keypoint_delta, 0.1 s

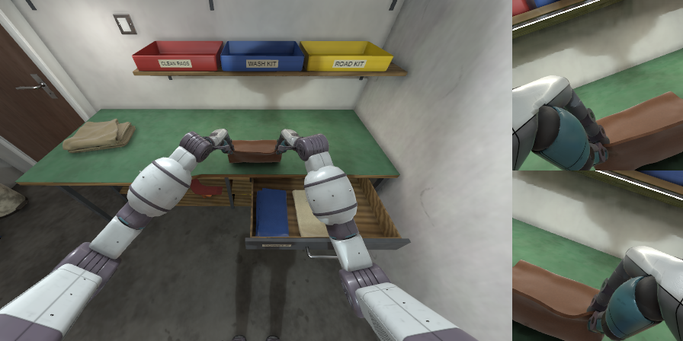R 110 551 618, -28 92 28, 0 -29 96, 0, tips 21 49 154, 29 65 156, 5 59 154. L -125 550 619, 27 92 28, 1 29 -96, 0, tips 21 -48 153, 31 -62 155, 6 -60 153. Base. Head 0 49. Camera 1464, 0 75 66, 100 0 0

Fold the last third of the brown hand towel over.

R499494525500503476500505486t504537483i499473487m502490494 L499493524500504481500507481t504468486i497524489m502508496 B500500500
